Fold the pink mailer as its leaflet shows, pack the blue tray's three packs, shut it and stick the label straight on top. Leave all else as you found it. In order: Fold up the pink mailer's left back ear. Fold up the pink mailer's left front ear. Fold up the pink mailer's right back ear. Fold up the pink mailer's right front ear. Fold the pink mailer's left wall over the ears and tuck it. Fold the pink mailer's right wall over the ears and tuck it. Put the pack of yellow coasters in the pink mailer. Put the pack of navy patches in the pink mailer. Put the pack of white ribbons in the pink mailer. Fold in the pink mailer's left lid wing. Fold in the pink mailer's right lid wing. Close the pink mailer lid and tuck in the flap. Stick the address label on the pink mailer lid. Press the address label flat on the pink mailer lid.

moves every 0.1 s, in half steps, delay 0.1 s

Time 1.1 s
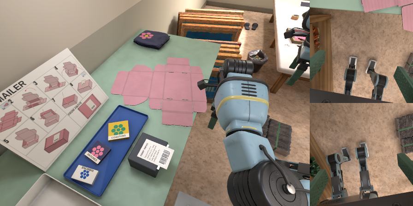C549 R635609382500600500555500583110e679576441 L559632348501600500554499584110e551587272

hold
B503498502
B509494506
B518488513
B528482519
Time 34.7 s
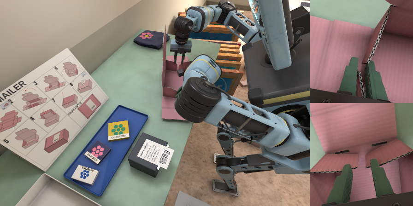C549 R534645458499600500599501489029e597593503 L528655399451587507512499599013e528583327

L499502498
hold
L500502500502502499497
hold
hold
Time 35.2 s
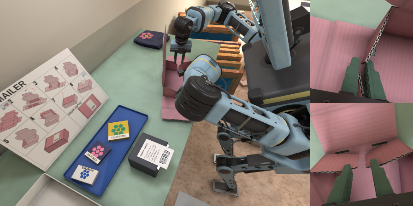C549 R534645458499600500599501489029e597592503 L528655398450586505511501599010e528582328

L499504498
L499514498
L499524498
L501534497
L503538497
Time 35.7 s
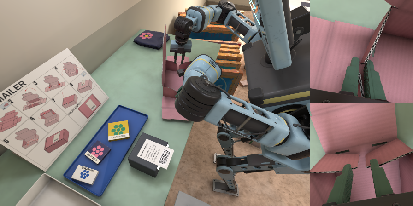C549 R534645458498600500599502489028e597593503 L527655399450586505510500599010e528583328

L503536497
hold
L503532497
L503534497
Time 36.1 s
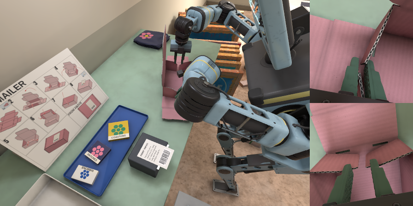C549 R534645458498600500599502489028e597593503 L527656399450587505510500600010e528584328

hold
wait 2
R504518505500498496510
hold
R504516505
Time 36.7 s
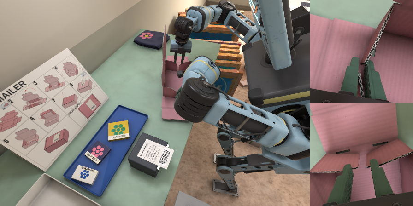C549 R534645458498600500599502489028e597593503 L527657399450587505510500600010e528584328

hold
R504514505
hold
R504516505
L502528495
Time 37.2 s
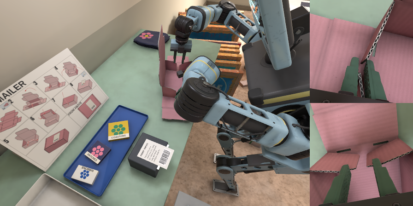C549 R534644458497600500599503490035e598592503 L527657399450587505510500600010e528584328

hold
hold
R502518505
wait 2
L502530495
L502536495
L502538495
L502538495
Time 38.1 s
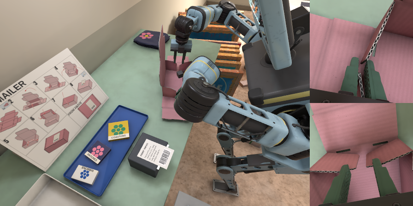C549 R534645458497600500599503490036e598592503 L527657399451587505510500600011e528585328

L502538495
hold
L502538495
hold
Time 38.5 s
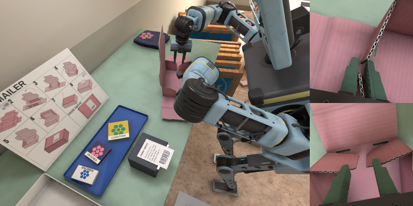C549 R534645458497600500599503490036e598592503 L527658399451587504509500600011e528585329

L502536495
hold
hold
hold
R500518515
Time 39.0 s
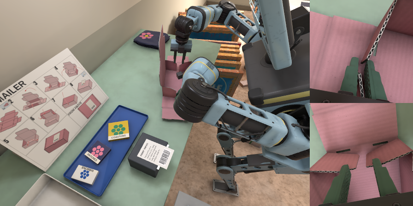C549 R534645458497600500599503490036e598592503 L527659399451587504509501600011e527586329

R499518527502502495500 L502530495501506502521
R499520536502502495500 L502520495
R498524534502500495493 L501504497
R497528521500500496500 L497478503
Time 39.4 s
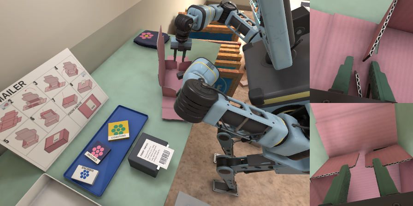C549 R535644462498600500599502489035e599593504 L528659398452588504510501600032e527586329

R495526509 L499452512503504501500
R497528503 L505422511501502488500e510464484
R497530503 L507408501497500473500e510460469
L503416472495500465500
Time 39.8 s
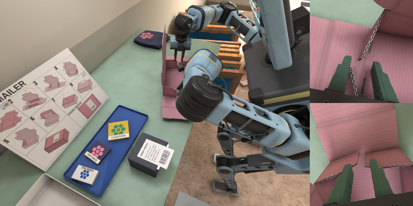C549 R535645464499600500599501489028e600594505 L529646399457590505511500599032e529581326

L497440444496502462500
L486472416495500465500
L480500399494500468468
L480520393497500473500e499530391
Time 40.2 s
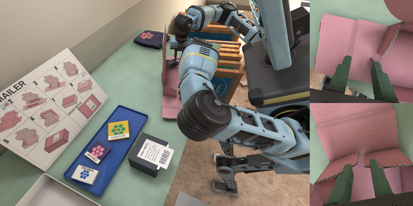C549 R535645464499600500599501489028e600594505 L528635385482598502512500599032e528579311

L481532395496500477500
L483550404496500482500
L485568419496500486500
L488590450499500492500
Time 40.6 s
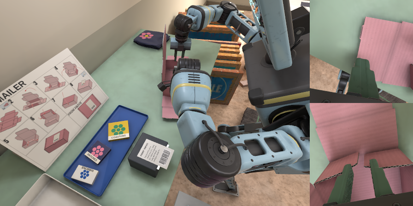C549 R535645464499600500599501489027e600594505 L525643363497600501512500599000e529588288

L494598481e496546482
L497566497e496526500
L497524503e498506501
L497504503
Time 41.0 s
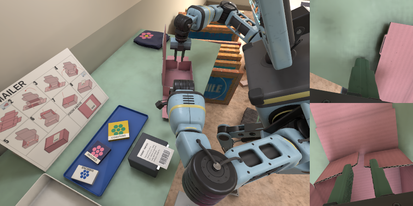C549 R535645464499600500599501489027e600594505 L525659358500600500512500599000e529597282

hold
hold
L496502502499500498500
L496506506501500497500
R497526503 L496514515504498498500
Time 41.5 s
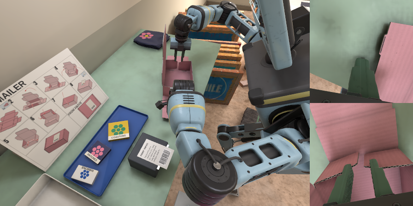C549 R535645464499600500599501489027e600594505 L525659358500600500512500599000e529597282

R497524503 L498516519513498499500
R499522503501498497500 L499508518527500497500
L500500515539500493500
R499522503 L500496513548500494500
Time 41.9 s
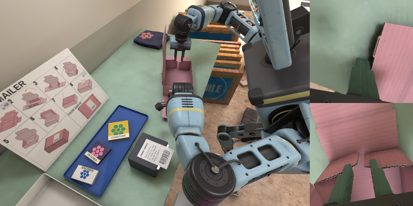C549 R535645464499600500599501489027e600594505 L525661361501600507511492599000e529600279

L500492515552500494500
L499484518549500493500
R499522503 L500480520541500494500
L499478522533500496500e523512468
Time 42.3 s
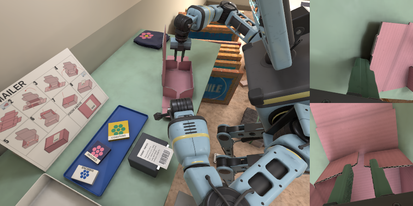C549 R535645464499600500599501490028e600594505 L525659364506589546509454588000e537608264

L500478524525500497500
L501478526516500497500
L501486522510500498500
hold
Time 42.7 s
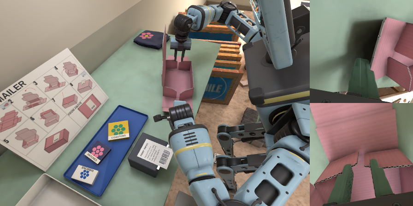C549 R535645464499600500599501490028e600593505 L525654368507578562508438578000e540610260

L500500504
hold
hold
hold
R499520503499500498509 L500484520496500500500
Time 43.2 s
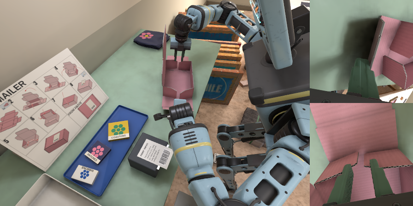C549 R535645464499600500599501490028e600593505 L526652370507577564508436576000e540610260

R499518503499500498512 L501468535491500500500
R499520503 L501460541487500501500
R499520503501498497500 L502462539487500501500
L503464536487500501500e475462547
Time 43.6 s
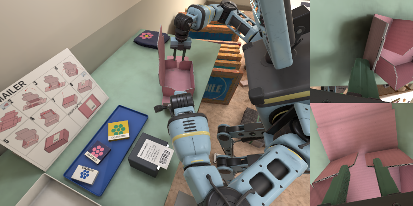C549 R535644464499600500599501489039e600593505 L526647375507580560508440580000e535607267

L501468532490500502500e480462544
L501480522
L500492509
hold
